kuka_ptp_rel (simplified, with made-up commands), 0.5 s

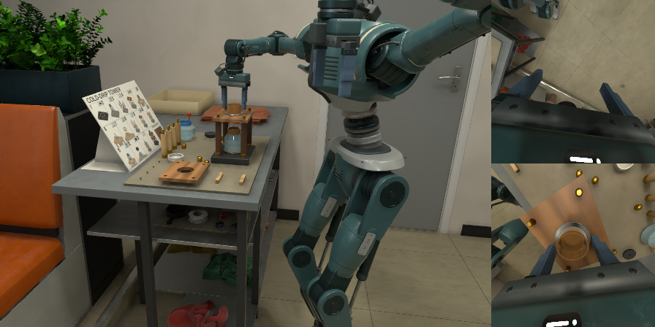R joints 77 85 -78 130 -91 90 -7, 321 -339 218, 0 0 -100, 79 -61 0, 68. L joints 26 118 -6 116 122 -98 20, 290 420 413, 0 0 -100, 0 100 0, 110. Torso joints 458. Base. Camera 632 1150 534, -22 -91 -34, -97 23 2

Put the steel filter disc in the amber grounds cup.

R: PTP_REL {A1 -1.57, A2 14.18, A3 1.01, A4 -4.44, A5 2.37, A6 -2.50, A7 -3.25}
R: GRIP(32.3)
L: PTP_REL {A1 -0.21, A2 0.00, A3 0.15, A4 -0.07, A5 0.00, A6 0.02, A7 0.00}
